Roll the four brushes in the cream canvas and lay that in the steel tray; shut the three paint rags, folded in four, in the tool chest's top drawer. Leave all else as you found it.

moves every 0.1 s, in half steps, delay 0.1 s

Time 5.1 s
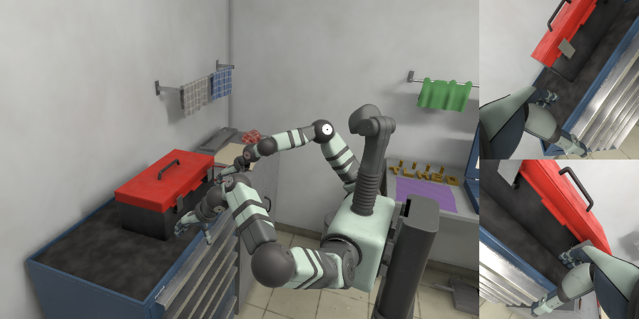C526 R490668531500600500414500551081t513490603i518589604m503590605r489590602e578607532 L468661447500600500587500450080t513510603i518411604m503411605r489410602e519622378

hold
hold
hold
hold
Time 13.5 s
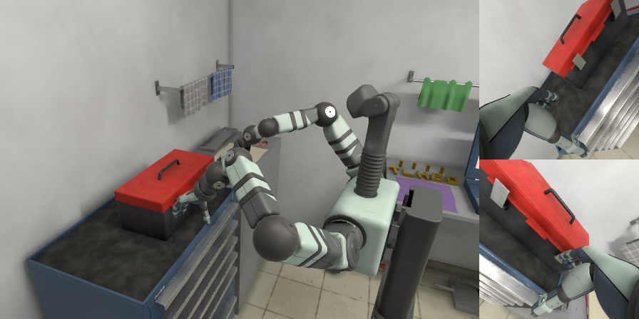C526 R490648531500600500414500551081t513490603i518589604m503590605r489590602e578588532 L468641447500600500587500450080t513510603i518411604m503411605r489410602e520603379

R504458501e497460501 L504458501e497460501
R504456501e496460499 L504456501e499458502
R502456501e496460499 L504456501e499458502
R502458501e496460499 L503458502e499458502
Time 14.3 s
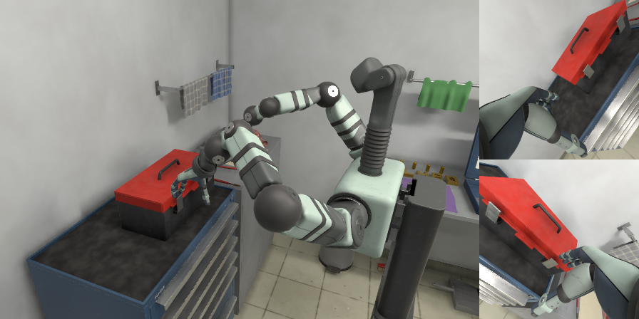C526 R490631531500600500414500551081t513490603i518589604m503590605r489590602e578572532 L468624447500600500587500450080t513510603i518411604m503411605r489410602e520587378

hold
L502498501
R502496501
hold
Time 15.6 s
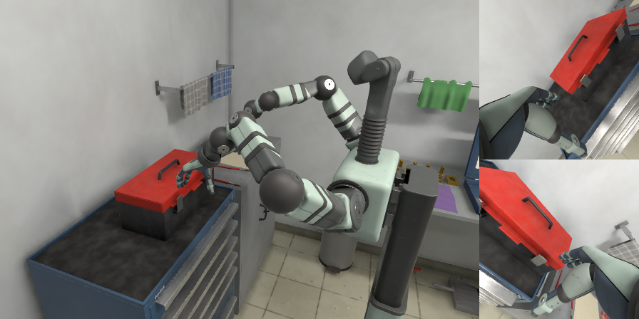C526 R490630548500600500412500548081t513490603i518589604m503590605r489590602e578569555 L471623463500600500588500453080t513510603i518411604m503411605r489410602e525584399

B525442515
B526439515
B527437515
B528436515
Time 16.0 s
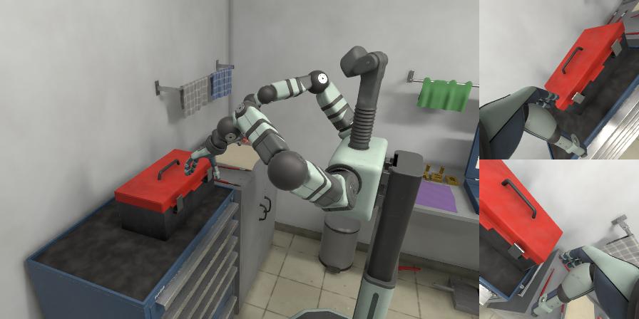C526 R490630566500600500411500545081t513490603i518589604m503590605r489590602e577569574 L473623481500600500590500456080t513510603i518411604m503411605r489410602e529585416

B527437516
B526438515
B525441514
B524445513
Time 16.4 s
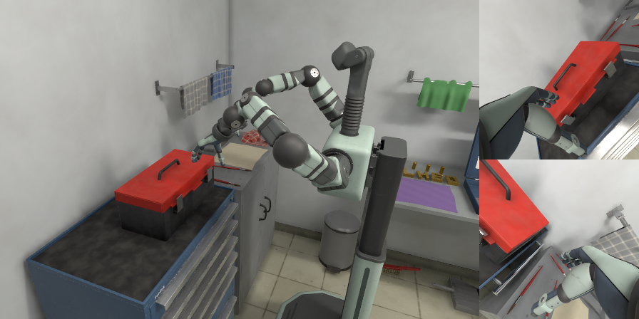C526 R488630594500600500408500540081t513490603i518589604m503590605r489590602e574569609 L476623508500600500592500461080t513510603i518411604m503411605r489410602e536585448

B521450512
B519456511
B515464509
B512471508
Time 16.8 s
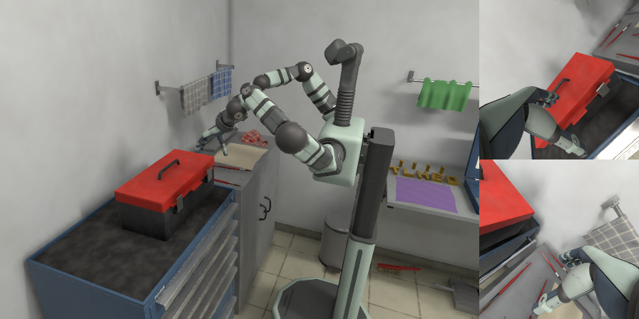C526 R486630612500600500407500537081t513490603i518589604m503590605r489590602e572569628 L476623526500600500593500464080t513510603i518411604m503411605r489410602e538585467

B509479506
B506487503
hold
hold
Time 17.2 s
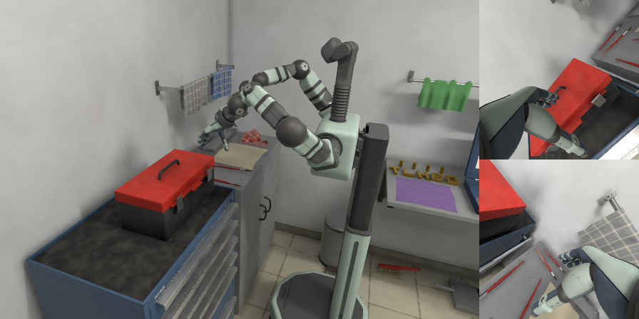C526 R485630619500600500407500535081t513490603i518589604m503590605r489590602e571569634 L477623533500600500594500465080t513510603i518411604m503411605r489410602e539585472

hold
hold
hold
hold
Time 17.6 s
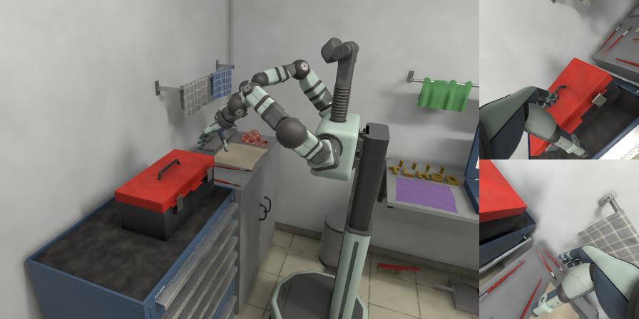C526 R485630618500600500407500535081t513490603i518589604m503590605r489590602e571569634 L477623531500600501594500465080t513510603i518411604m503411605r489410602e539585473

hold
hold
hold
R513504507
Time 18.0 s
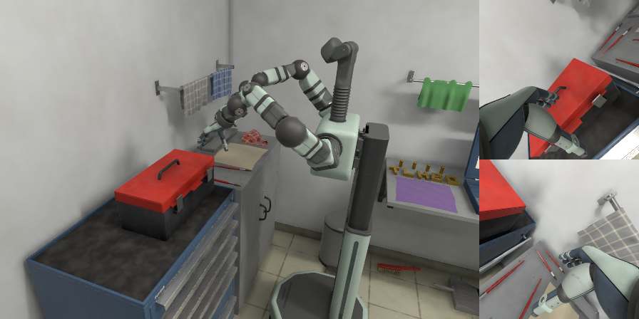C526 R485630619500600500407500536081t513490603i518589604m503590605r489590602e571569635 L476623532500600500594500465080t513510603i518411604m503411605r489410602e539585473

R525510518
R536518528
R546524535
R551526536
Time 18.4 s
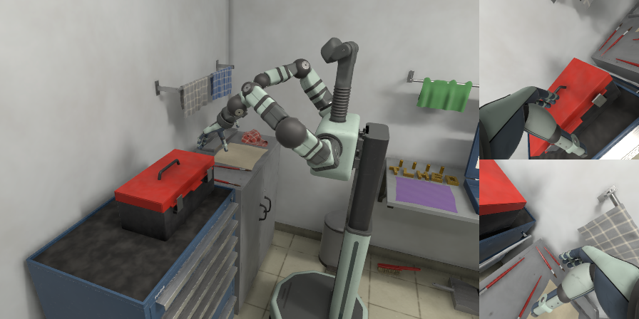C526 R490633622500600500406500535081t513490603i518589604m503590605r489590602e575568642 L476623532500600500594500465080t513510603i518411604m503411605r489410602e539585473

R549526535
R548524534
R549524532
R551526534
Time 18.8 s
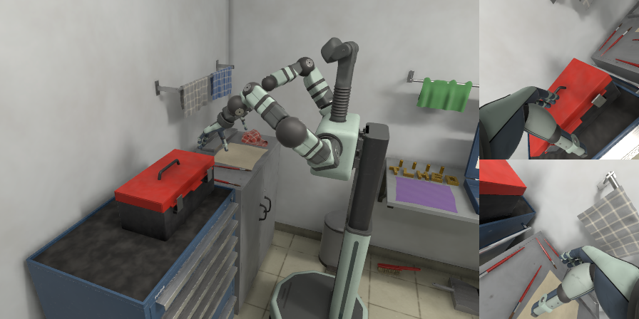C526 R499639629499600500406499535081t513490603i518589604m503590605r489590602e580568649 L477623532500600500594500465080t513510603i518411604m503411605r489410602e539585473

R551526536
R549526538
R549526535
R549526535
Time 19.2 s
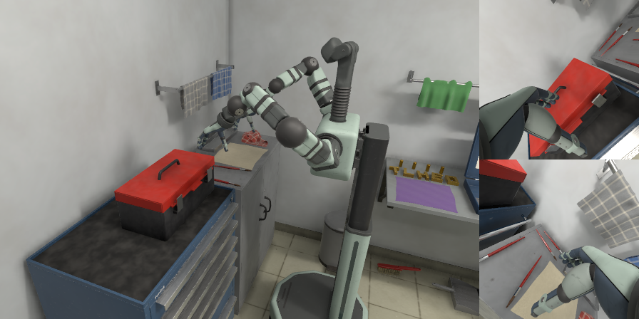C526 R510645638499600500406499535081t513490603i518589604m503590605r489590602e589570660 L477623532500600500594500465080t513510603i518411604m503411605r489410602e539585473

R549526535e531520543
R549526535
R548526534
R548524534
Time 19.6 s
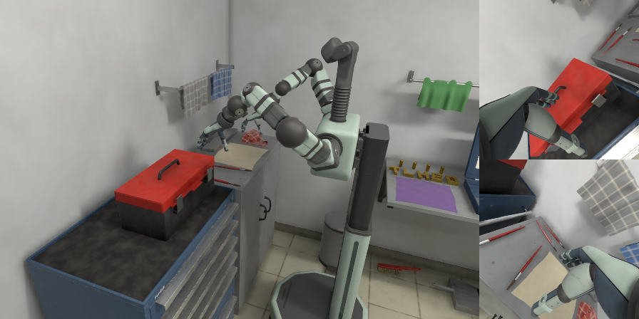C526 R520651645499600500406499535081t513490603i518589604m503590605r489590602e596574669 L477623532500600500594500465080t513510603i518411604m503411605r489410602e539585473

R549526535
R549526535
R546524532
R539520526
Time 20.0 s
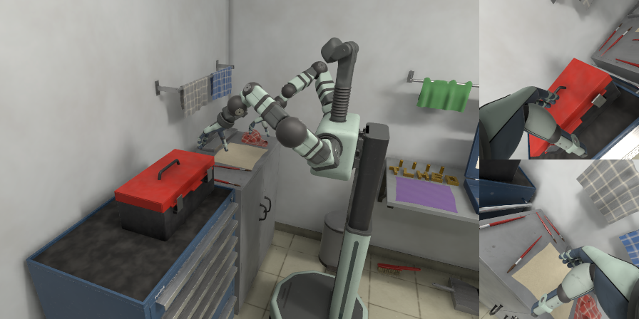C526 R530657652499600500406500535081t513490603i518589604m503590605r489590602e606579677 L477623532500600500594500465080t513510603i518411604m503411605r489410602e539585473

R529514519
R516508509
hold
hold
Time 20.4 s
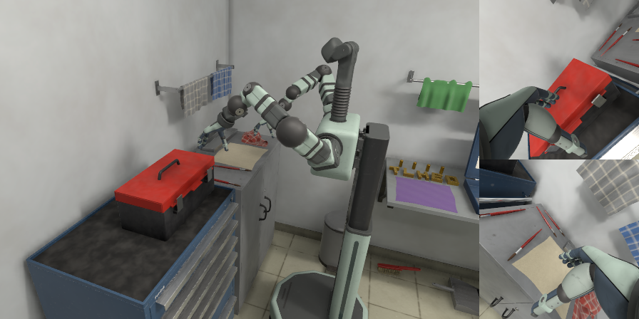C526 R535660656499600500406499535081t513490603i518589604m503590605r489590602e609582679 L477623532500600500594500465080t513510603i518411604m503411605r489410602e539585473

hold
R503498500
hold
B501498500
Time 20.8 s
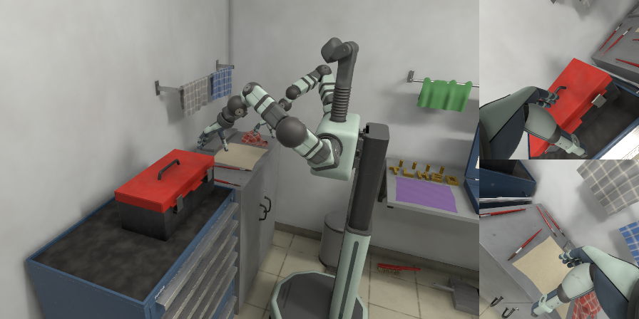C526 R534660656500600500406500535081t513490603i518589604m503590605r489590602e609582679 L477623532500600500594500465080t513510603i518411604m503411605r489410602e539585473

B505491500
B510481500
B516471500
B521462500
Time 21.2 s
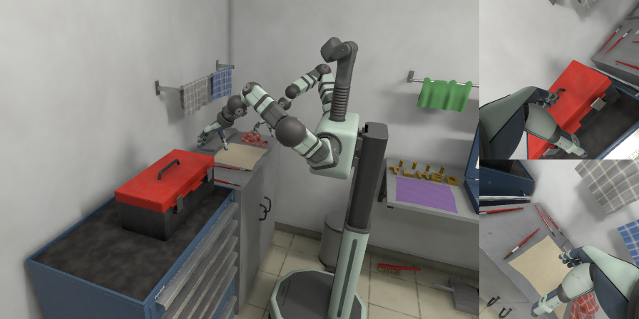C526 R534659660500600501406499535081t513490603i518589604m503590605r489590602e609582684 L476623536500600501594500465080t513510603i518411604m503411605r489410602e538585477

B525454499
B528449499
B530445500
B532443500
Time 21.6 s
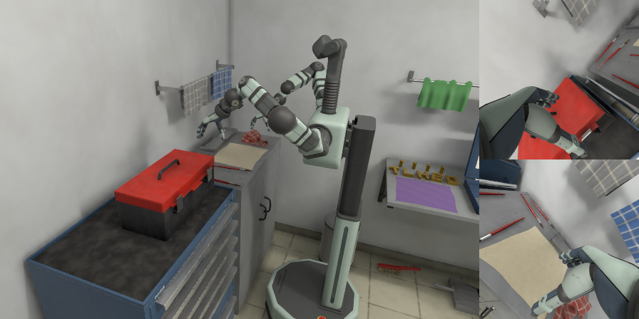C526 R530660689500600500406500535081t513490603i518589604m503590605r489590602e605582712 L472623565500600500594500465080t513510603i518411604m503411605r489410602e534585505

B532442500
B531443499
B529445500
B527450500
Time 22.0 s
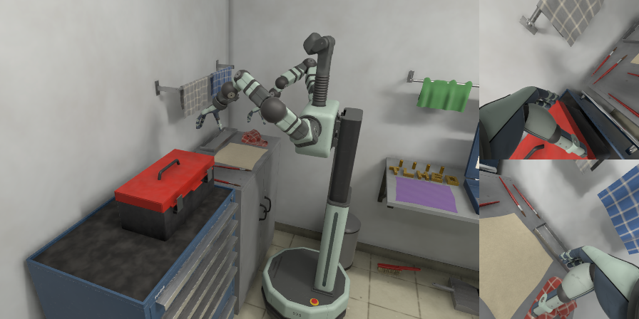C526 R526660717500600500406500535081t513490603i518589604m503590605r489590602e601582739 L468623593500600500594500465080t513510603i518411604m503411605r489410602e530585533

B524456500
B520464499
B515473500
B509483500
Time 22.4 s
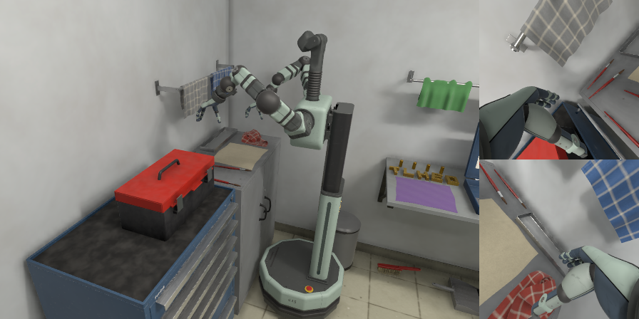C526 R524660735500600500407500536081t513490603i518589604m503590605r489590602e599582755 L466623611500600500594500465080t513510603i518411604m503411605r489410602e528585548

hold
hold
hold
hold
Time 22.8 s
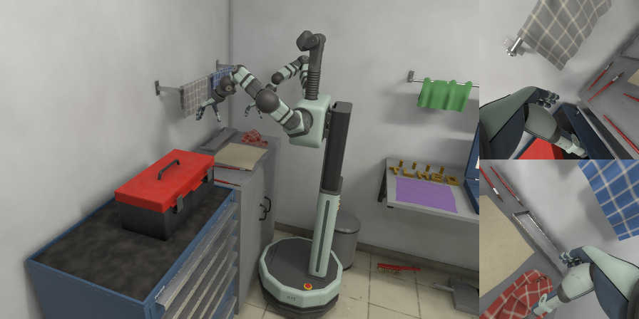C526 R524659736500600500406499535081t513490603i518589604m503590605r489590602e599582759 L466623612500600500594500465080t513510603i518411604m503411605r489410602e528585553

hold
hold
hold
hold
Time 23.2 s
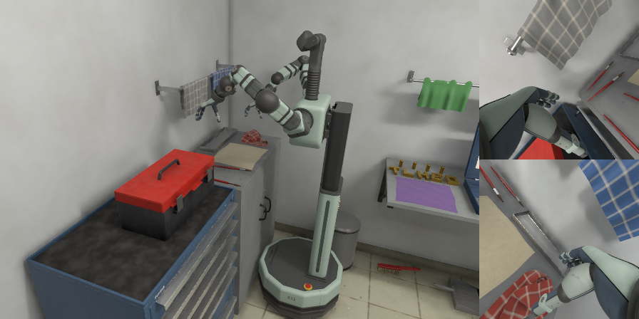C526 R523660737500600500407500536081t513490603i518589604m503590605r489590602e598582760 L465623613500600500594500465080t513510603i518411604m503411605r489410602e527585553

hold
hold
E501501
E516504
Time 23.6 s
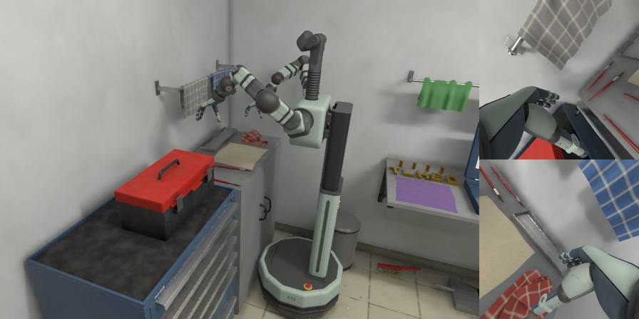C526 R524660736500600500407500536081t513490603i518589604m503590605r489590602e599582760 L465623613500600500594500465080t513510603i518411604m503411605r489410602e527585553

E544510
E574517
E590520
E584519
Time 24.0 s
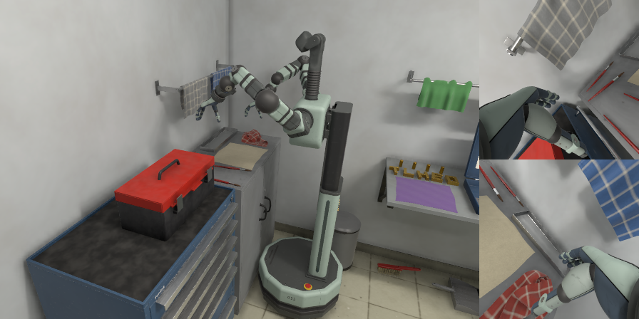C526 R523660737500600500407500535081t513490603i518589604m503590605r489590602e598582760 L465623613500600500594500465080t513510603i518411604m503411605r489410602e527585553

E557513
hold
hold
hold
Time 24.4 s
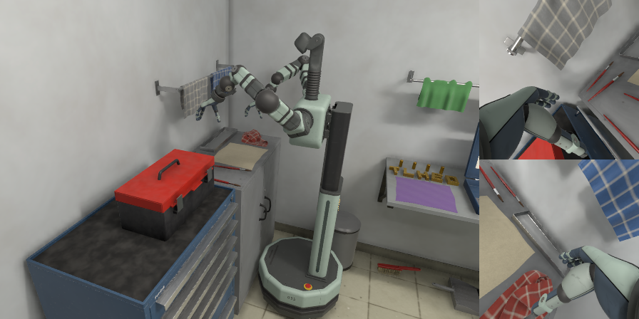C526 R523660737500600500407500535081t513490603i518589604m503590605r489590602e598582760 L465623613500600500594500465080t513510603i518411604m503411605r489410602e527585553

hold
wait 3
Li499500500m500504500r500501500
Li498500500m500524497r500515501
Li496500500m501545480r500540492
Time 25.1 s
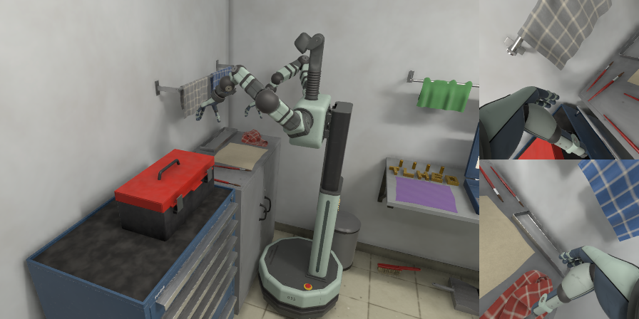C526 R523660737500600500407500535081t513490603i518589604m503590605r489590602e598582760 L465623613500600500594500465080t513510603i517411604m503413605r489411602e527585553

Li496500500m501545466r502553468
Lm501527462r502538454
Lm500509477
Lm501502490
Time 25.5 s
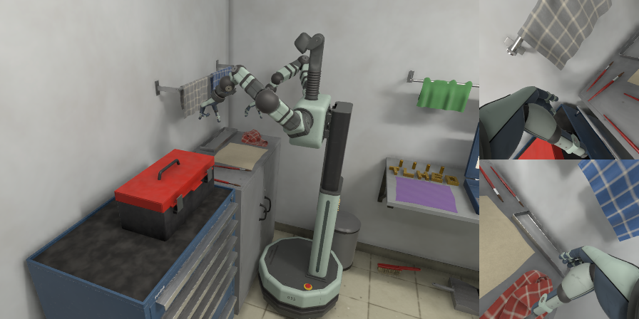C526 R523660737500600500407500535081t513490603i518589604m503590605r489590602e598582760 L465623613500600500594500465060t513511603i513412604m505463566r491466561e527585553

Lm501501497r500500495
Lt500499500i500502500
L506508500500494500500t500496501i500505501m500500499
L508518499500486500500t500493501i500507498
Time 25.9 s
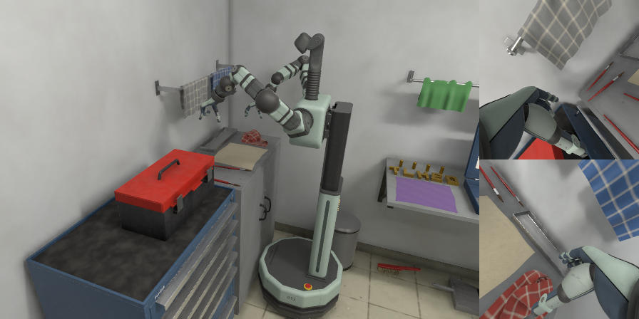C526 R523660737500600500407500535081t513490603i518589604m503590605r489590602e598582760 L465624613500600500594500467056t513509604i513417606m505464563r491466556e527585553

L513530499500478500500t500491498i500508493
L517540500500470500500t500489492i500508489
L519546499500466500500t500489488i500508487e501484514
L519546499500466500500t500490489i500508492e504474522
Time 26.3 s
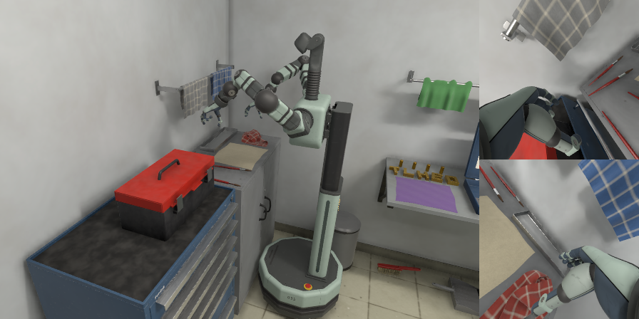C526 R523660737500600500407500535081t513490603i518589604m503590605r489590602e598582760 L468632613500600500599500487036t513495598i513429595m505464563r491466556e527584555

L519544499500466500500t500490493i500509496e502470527
L516546498500466500500t501490497i501510499e498470533
L516546498500466500500t501491499i501505500e496468540
L518546497500466500500t501496499i501505500e495468547
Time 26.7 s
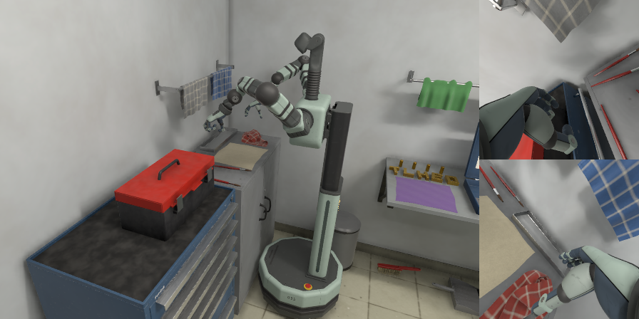C526 R523660737500600500407500536081t513490603i518589604m503590605r489590602e598582760 L471641613500600500600500509021t514485591i514439592m505464563r491466556e527579559

L519544499500468500500t500499500e491470553
L517544500500468500500e485478555
L517544500500466500500t500499500i500501500e483482560
L516546498500466500500t500500499i500502499e483482567
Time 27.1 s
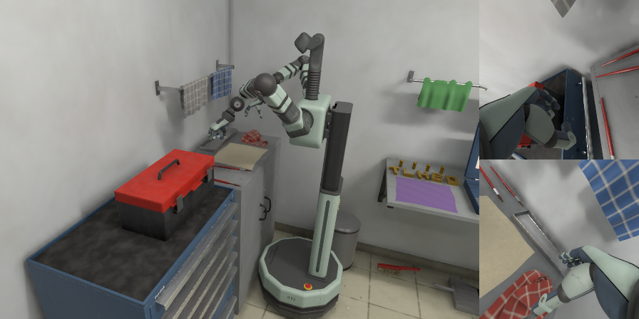C526 R523660737500600500407500536081t513490603i518589604m503590605r489590602e598582760 L474651613500600500594500533017t514482591i514442592m505464563r491466556e526573570

L518546497500466500500t500493498i501507497m500500498r500500498e479488566
L518546497500466500500t500498500i499500500m500499500r501500500e477496567
L518546497500466500500t500496500i500502500m500500499r501500500e480498570
L516544498500466500500t500501501i499496502m500500501r500500501e479506566
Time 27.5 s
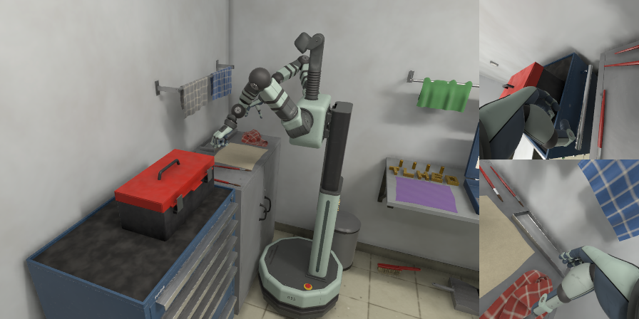C526 R523660737500600500407500536081t513490603i518589604m503590605r489590602e598582760 L478663613500600500581500558012t514478590i515444591m505463562r492466555e520570587

L516544498500466500500e477510563
L514546497500468500500e479514562
L511548496501472502500e476522553
L507550495500476500500e469532540
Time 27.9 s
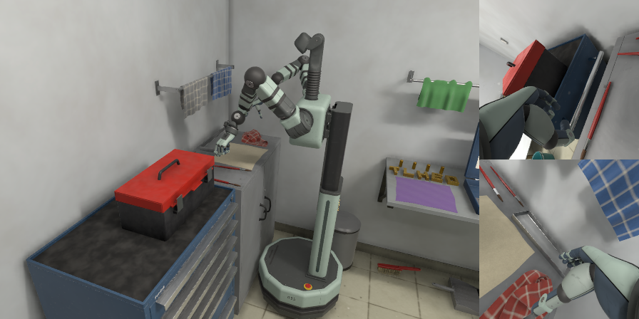C526 R523660737500600500407500536081t513490603i518589604m503590605r489590602e598582760 L480672612500600499567500574013t514479591i514442592m505463562r491466556e517572597

L504552494500478500500
L501554491500480500500
L499556492500480500500
L500554494500480500500
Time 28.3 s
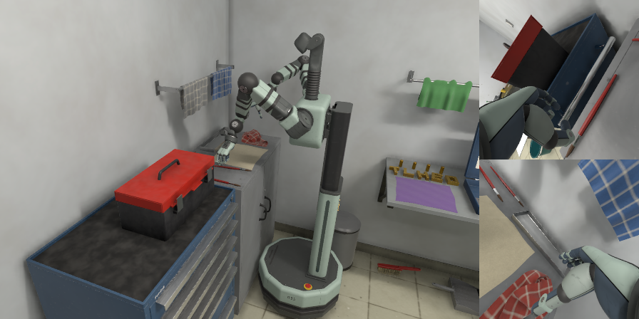C526 R523660737500600500407500535081t513490603i518589604m503590605r489590602e598582760 L481685611500600499553500585013t514479591i514442592m505463562r491466556e508581606

L500554494501482502500
L500552494501482502500
L502544493500486500500
L502532495500490500500
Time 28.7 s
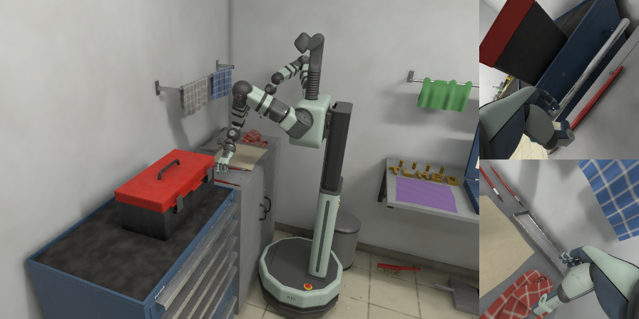C526 R523660737500600500407500536081t513490603i518589604m503590605r489590602e599582760 L480696610500600499541501591013t514479591i514442592m505463562r491466556e503591610

L501516497500494500500
hold
hold
hold
hold
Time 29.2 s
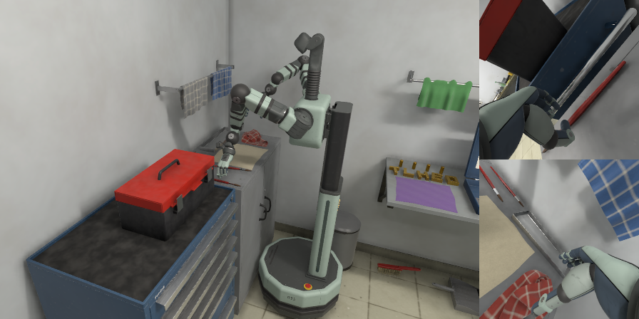C526 R523660737500600500407500535081t513490603i518589604m503590605r489590602e599582760 L480698610500600499539501592013t514479591i514442592m505463562r491466556e502593611

hold
L503498497
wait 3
L499506498
L499514498
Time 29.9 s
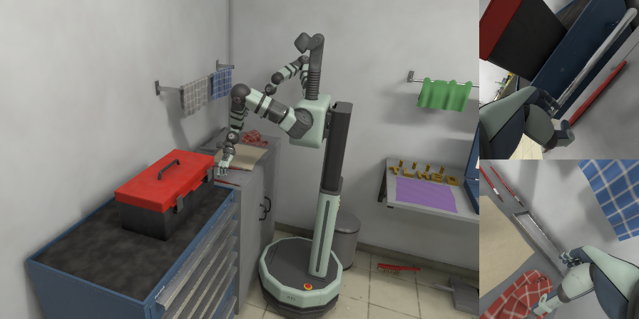C526 R523660737500600500407500536081t513490603i518589604m503590605r489590602e599582760 L480698610500600499539501592013t514479591i514442592m505463562r491466556e502593611

L499520498
L497526499
L497526499
L499524498
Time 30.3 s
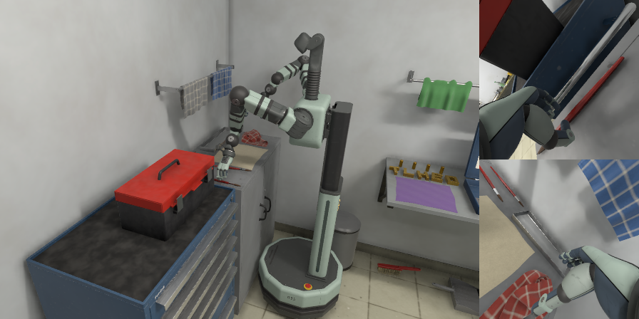C526 R523660737500600500407500535081t513490603i518589604m503590605r489590602e599582760 L480703610500600499539501592013t514479591i514442592m505463562r491466556e500597613

L500518500
L500514500
L501510497
L501506497
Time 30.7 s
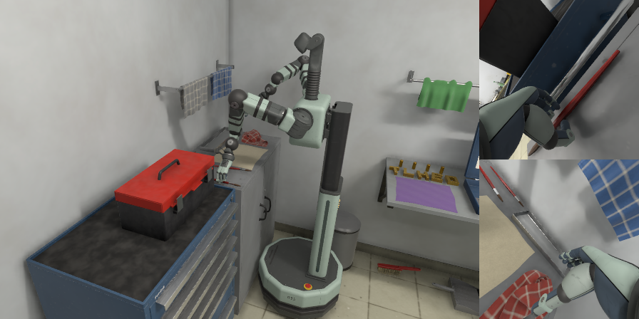C526 R523660737500600500407500535081t513490603i518589604m503590605r489590602e599582760 L479707610500600499539501592013t514479591i514442592m505463562r491466556e499600614

hold
hold
hold
L502502499
L502504499
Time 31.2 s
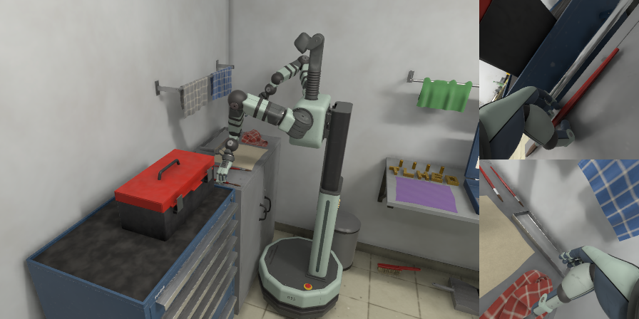C526 R523660737500600500407500535081t513490603i518589604m503590605r489590602e599582760 L479708610500600499539501592013t514479591i514442592m505463562r491466556e499601614

hold
hold
Lt501497500i501503500
Lt501495500i501505500
hold
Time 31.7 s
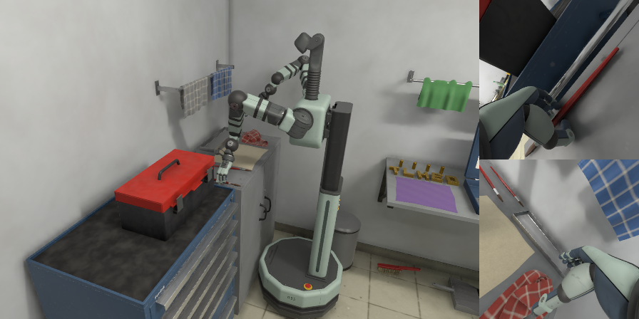C526 R524660737500600500407500535081t513490603i518589604m503590605r489590602e599582760 L479708610500600499539501592012t514478591i515443591m505463562r491466556e499601614

Li500505500
Li500504501
Lt500499500i500504501
Lt500498500i501504500
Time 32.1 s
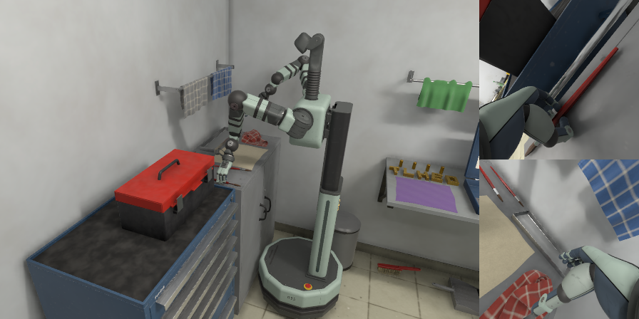C526 R524660737500600500407500536081t513490603i518589604m503590605r489590602e599582760 L479708610500600499539501592005t515474591i515449591m505463562r491466556e499601614

Lt500497500i501505500
Lt500501500i500501500
Lt500499499i500502499m500500499r500500499
Lt500497498i500503498m500500497r500500497
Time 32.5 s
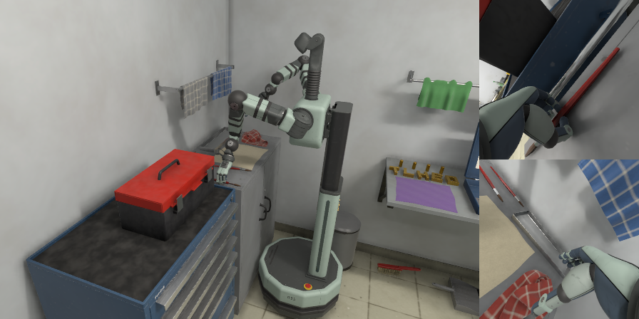C526 R523660737500600500407500535081t513490603i518589604m503590605r489590602e599582760 L479708610500600499539501592004t515474591i515451592m505463562r491466555e499601614

Lt500495498i500504498
Lm500500497
Lm500500497r500500498
Lr500500498
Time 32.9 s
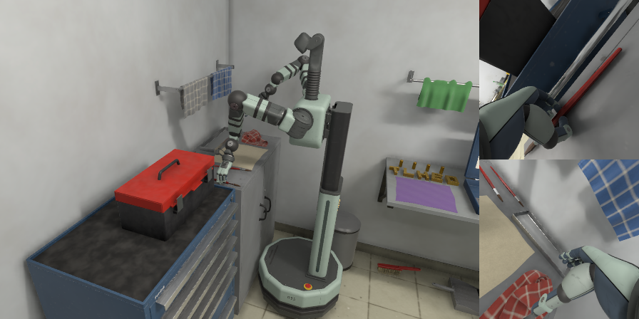C526 R523660737500600500407500536081t513490603i518589604m503590605r489590602e599582760 L479708610500600499539501592002t514473590i515452591m505463559r491466553e499601614

Lm500500497r500500498
hold
L501498497t501497499m500500498r500499498
L501494497
L501490497
